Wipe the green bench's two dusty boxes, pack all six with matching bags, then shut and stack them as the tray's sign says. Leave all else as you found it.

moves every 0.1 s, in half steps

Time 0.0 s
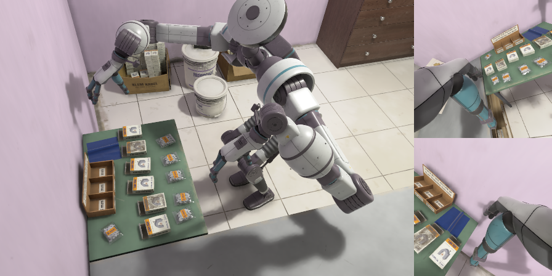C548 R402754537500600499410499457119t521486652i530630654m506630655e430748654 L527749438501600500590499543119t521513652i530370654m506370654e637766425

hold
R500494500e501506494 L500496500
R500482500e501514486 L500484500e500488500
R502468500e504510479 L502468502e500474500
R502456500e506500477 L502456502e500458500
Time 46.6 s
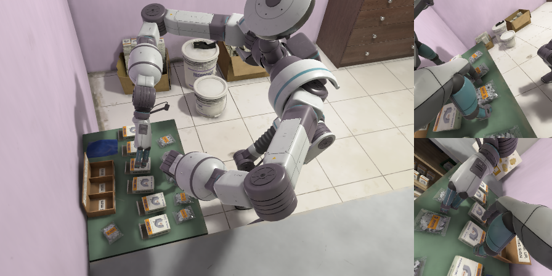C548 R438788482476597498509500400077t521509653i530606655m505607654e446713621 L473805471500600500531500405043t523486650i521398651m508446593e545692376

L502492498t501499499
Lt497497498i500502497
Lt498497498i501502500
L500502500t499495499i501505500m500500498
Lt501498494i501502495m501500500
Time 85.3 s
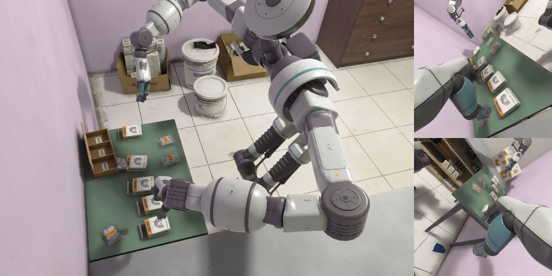C548 R424785581471595491527499404078t521509653i530607655m506607655e500703690 L464773415467594491526500403044t519486650i521398651m508446593e591697365

R483524615504500491500e548516526
R485520594503500493500
R493514558
R497506525
hold
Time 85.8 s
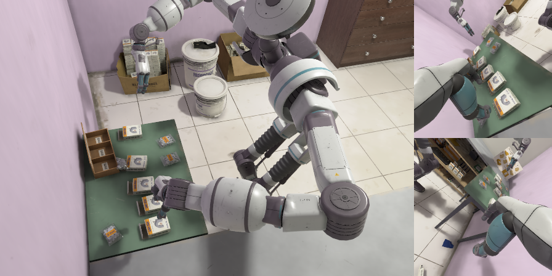C548 R422788598475596492527499404078t521509653i530607655m506607655e509706694 L464773415467594491526500403044t519486650i521398651m508446593e591697365

hold
hold
hold
hold
R500500502 L500500502
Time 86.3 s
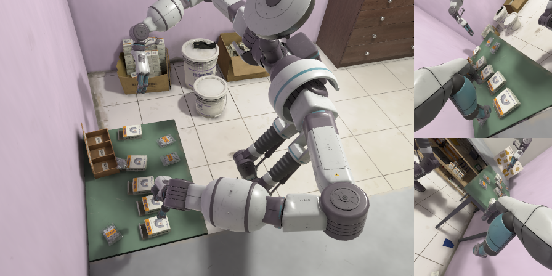C548 R422788598475596493527500404078t521509653i530607655m506607655e508706694 L464773415467594491526500403044t519486650i521398651m508446593e591697365

hold
hold
hold
hold
hold
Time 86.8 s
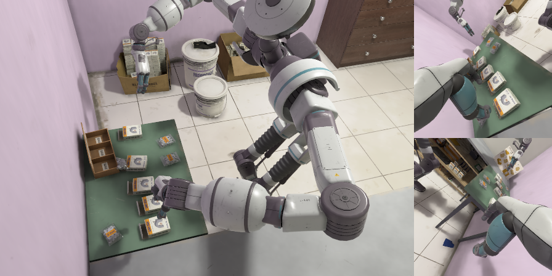C548 R422788598475596493527500404078t521509653i530607655m506607655e508706694 L464773415467594491526500403044t519486650i521398651m508446593e591697365

hold
hold
hold
hold
hold
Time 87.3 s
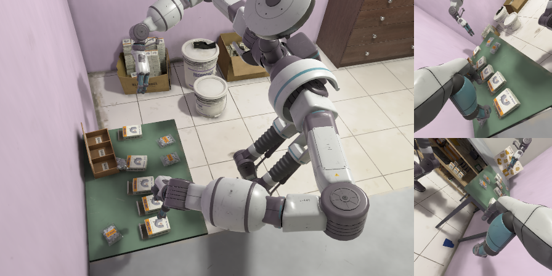C548 R422788598475596493527500404078t521509653i530607655m506607655e508706694 L464773415467594491526500403044t519486650i521398651m508446593e591697365

hold
hold
hold
hold
hold
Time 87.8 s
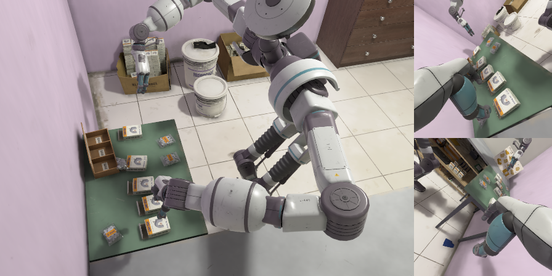C548 R422788598475596493527500404078t521509653i530607655m506607655e508706694 L464773415467594491526500403044t519486650i521398651m508446593e591697365

hold
hold
hold
hold
hold
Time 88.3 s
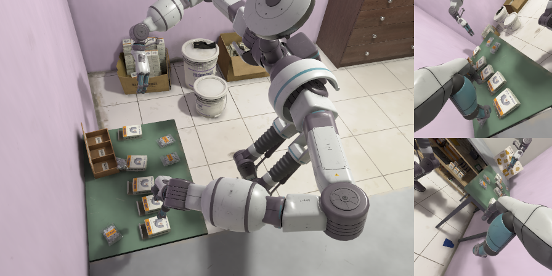C548 R422788598475596493527500404078t521509653i530607655m506607655e508706694 L464773415467594491526500403044t519486650i521398651m508446593e591697365

hold
hold
hold
hold
hold
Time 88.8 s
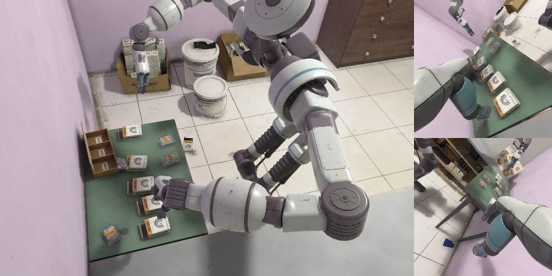C548 R422788598475596493527500404078t521509653i530607655m506607655e508706694 L464773415467594491526500403044t519486650i521398651m508446593e591697365

hold
hold
hold
hold
hold
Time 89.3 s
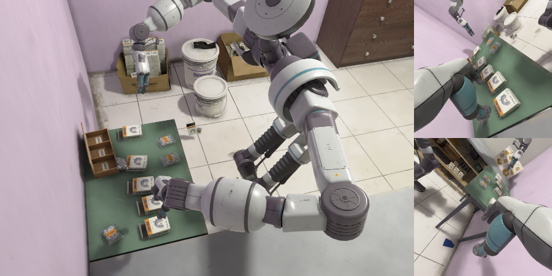C548 R422788598475596493527500404078t521509653i530607655m506607655e508706694 L464773415467594491526500403044t519486650i521398651m508446593e591697365

hold
hold
hold
hold
hold
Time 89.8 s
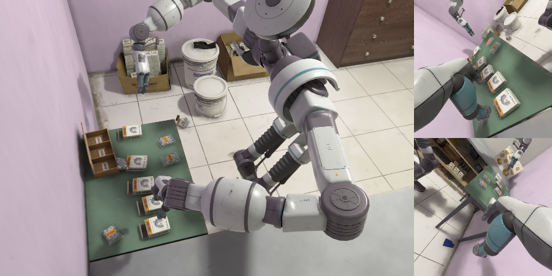C548 R422788598475596493527500404078t521509653i530607655m506607655e508706694 L464773415467594491526500403044t519486650i521398651m508446593e591697365

hold
hold
hold
hold
hold
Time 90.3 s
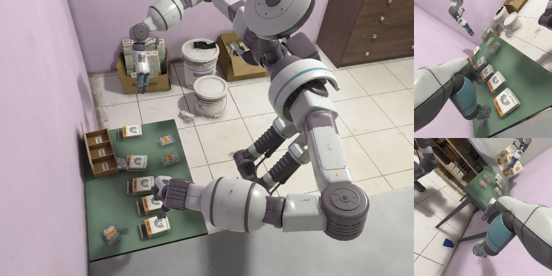C548 R422788598475596493527500404078t521509653i530607655m506607655e508706694 L464773415467594491526500403044t519486650i521398651m508446593e591697365

hold
hold
hold
hold
hold
